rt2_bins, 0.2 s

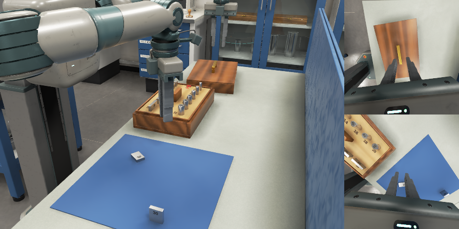R 524 -209 113, 0 1 -100, 62 -78 -1, 21. L 531 403 164, 0 0 -100, 99 11 0, 32. Base. Camera 788 -891 484, -30 84 -45, 94 34 0

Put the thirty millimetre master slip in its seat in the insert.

0 138 92 125 128 128 101 213 128 128 128 128 128 128 192 128 128 128
